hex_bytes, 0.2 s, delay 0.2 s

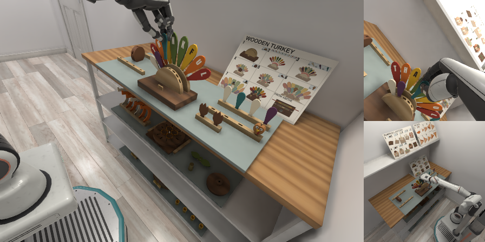R -61 187 705, 43 89 16, 48 -37 79, 0, tips 25 74 169, 30 94 178, 6 93 178, -14 57 94, -31 56 85. Base. Camera 1297, 8 65 76, 99 -12 0

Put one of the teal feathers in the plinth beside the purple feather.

8387E78767F87EA7F1FFF800800800800800800800800800800800800800800800800800800
